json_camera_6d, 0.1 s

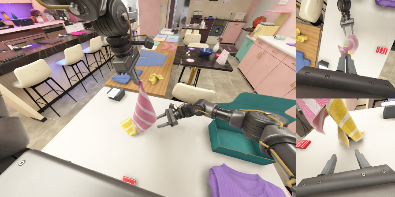R 68 160 668, -86 42 28, -12 -70 70, 57. L -50 -78 412, 22 59 77, -25 80 -54, 5. Base. Head 15 45. Camera 673, 0 -71 -71
{"right": {"position": [0.068, 0.160, 0.668], "rotation": [-0.491, -0.572, -0.657, -0.121, -0.702, 0.702], "gripper": 0.057}, "left": {"position": [-0.050, -0.078, 0.412], "rotation": [0.942, 0.078, -0.327, -0.254, 0.802, -0.541], "gripper": 0.005}, "base": [0.000, 0.000, 0.000], "head": [0.264, 0.785]}

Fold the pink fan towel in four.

{"right": {"position": [0.053, 0.158, 0.681], "rotation": [-0.495, -0.558, -0.666, -0.152, -0.700, 0.698], "gripper": 0.057}, "left": {"position": [-0.050, -0.078, 0.412], "rotation": [0.941, 0.078, -0.328, -0.255, 0.801, -0.541], "gripper": 0.006}, "base": [0.000, 0.000, 0.000], "head": [0.264, 0.785]}
